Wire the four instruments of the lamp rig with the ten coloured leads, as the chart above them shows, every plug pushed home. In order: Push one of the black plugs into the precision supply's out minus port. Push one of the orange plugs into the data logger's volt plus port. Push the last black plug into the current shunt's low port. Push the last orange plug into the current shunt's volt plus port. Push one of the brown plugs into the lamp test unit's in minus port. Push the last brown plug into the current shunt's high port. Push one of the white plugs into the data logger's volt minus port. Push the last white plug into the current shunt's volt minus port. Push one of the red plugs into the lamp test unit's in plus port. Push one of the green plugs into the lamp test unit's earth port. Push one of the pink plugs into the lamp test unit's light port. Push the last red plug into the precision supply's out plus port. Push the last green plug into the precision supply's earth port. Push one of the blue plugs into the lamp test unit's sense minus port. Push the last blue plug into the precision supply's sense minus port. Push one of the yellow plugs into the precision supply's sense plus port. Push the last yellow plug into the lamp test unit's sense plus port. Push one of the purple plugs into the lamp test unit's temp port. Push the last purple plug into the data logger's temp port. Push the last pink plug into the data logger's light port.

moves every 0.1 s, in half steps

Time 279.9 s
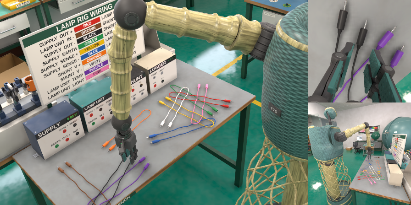C539 R443813537502600505590500456030e466637537

R501498501
hold
hold
R499498501
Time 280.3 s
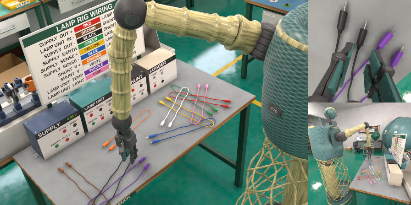C539 R444813537502600505590500456030e466637537

hold
hold
hold
R500516503500500500490
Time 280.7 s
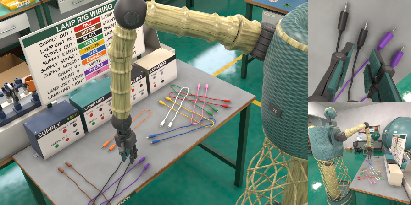C539 R443813537502600505590500456030e466637538

R497532506
R497538506e487536509
R499532501
R501520501
